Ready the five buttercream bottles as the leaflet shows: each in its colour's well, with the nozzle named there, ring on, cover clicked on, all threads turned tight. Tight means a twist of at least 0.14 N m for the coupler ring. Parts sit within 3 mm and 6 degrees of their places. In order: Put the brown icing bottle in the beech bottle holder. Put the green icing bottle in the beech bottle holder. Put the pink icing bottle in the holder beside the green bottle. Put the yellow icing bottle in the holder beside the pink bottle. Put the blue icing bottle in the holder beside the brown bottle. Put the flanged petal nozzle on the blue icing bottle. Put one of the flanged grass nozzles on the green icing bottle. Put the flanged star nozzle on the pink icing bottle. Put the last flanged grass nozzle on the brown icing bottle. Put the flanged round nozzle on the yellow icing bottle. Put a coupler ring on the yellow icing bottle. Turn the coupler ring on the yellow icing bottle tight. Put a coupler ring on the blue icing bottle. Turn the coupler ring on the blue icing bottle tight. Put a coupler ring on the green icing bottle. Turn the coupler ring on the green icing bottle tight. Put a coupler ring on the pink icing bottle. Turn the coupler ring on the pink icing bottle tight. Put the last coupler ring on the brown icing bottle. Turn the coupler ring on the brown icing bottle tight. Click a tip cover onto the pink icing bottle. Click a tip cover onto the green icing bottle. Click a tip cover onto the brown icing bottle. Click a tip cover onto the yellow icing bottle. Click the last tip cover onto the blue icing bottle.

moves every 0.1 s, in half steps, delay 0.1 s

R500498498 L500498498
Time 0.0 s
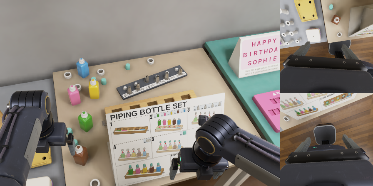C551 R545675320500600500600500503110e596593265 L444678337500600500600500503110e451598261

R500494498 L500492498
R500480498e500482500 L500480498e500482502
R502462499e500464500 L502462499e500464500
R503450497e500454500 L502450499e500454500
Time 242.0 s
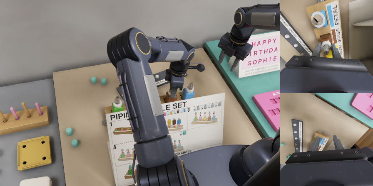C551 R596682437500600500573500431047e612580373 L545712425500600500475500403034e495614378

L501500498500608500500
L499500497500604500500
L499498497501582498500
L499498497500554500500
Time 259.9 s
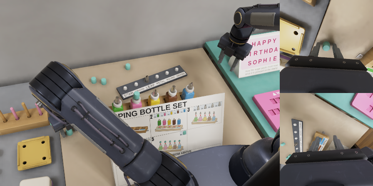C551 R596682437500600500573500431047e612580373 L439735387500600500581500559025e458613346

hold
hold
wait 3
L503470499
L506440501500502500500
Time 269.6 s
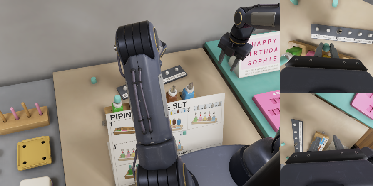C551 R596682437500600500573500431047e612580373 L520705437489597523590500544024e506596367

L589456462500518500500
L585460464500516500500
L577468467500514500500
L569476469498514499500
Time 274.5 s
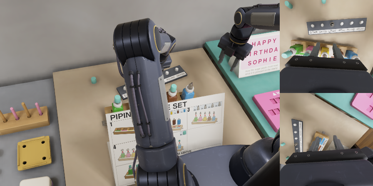C551 R596682437500600500573500431047e612580373 L516699437492597524594500533043e499595364

L398534538502494501500
L396534537500494500500
L399534536500494500500
L400534537502494501500
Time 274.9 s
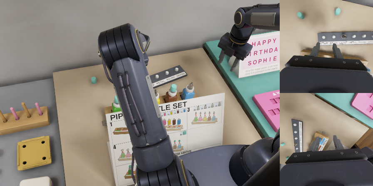C551 R596682437500600500573500431047e612580373 L492707446490597523593500538043e490604369

L398534538502494501500
L400532537503494499500
L403534536503494499500
L408534535502496501500
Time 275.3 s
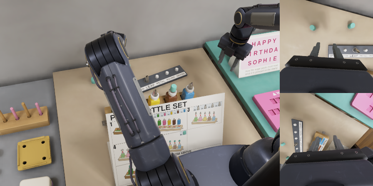C551 R596682437500600500573500431047e612580373 L473714453490597523591500541043e481617373

L417536532502496501500
L431536526502496501500
L456540515
L481538506
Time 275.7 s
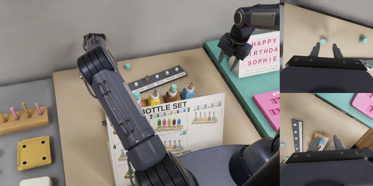C551 R596682437500600500573500431047e612580373 L456723459489597523590499544043e476630377

L496526500
hold
hold
hold
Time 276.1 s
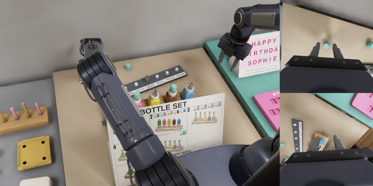C551 R596682437500600500573500431047e612580373 L455727460489596524590500544043e476633377

hold
hold
hold
L503496499
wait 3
L501518498498498499500
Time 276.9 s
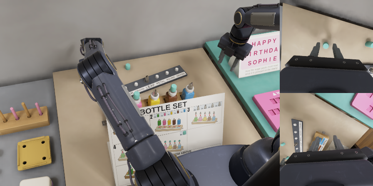C551 R596682437500600500573500431047e612580373 L456726460489596524590500544043e476633378

L502536496
L502544496e497538510
L501532498e497528505
L501520498e500520504
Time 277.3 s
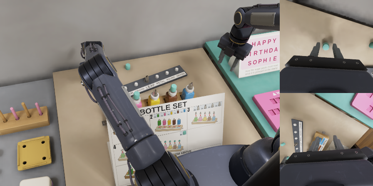C551 R596682437500600500573500431047e612580373 L456734460489597523589500545043e476638379

L501506498e499510502
hold
L501498498500500500460
L501498498500500500460
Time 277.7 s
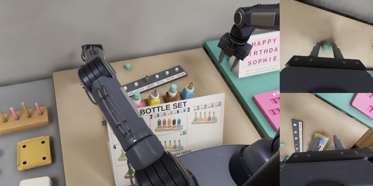C551 R596682437500600500573500431047e612580373 L456735460489597523589500545043e476639379

L501498498500500500460
hold
L501498498500500500461
hold
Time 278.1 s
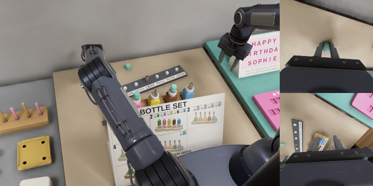C551 R596682437500600500573500431047e612580373 L456735460489597523589500545024e476639379

hold
L501498498
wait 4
L515476490
L534452480502502501500
L557438467501504503500
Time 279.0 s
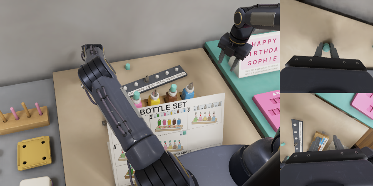C551 R596682437500600500573500431047e612580373 L457732459489597523590500545024e476633378

L576442457499506502500
L587446449498506499500
L589448448498508499500
L593446446498508499500
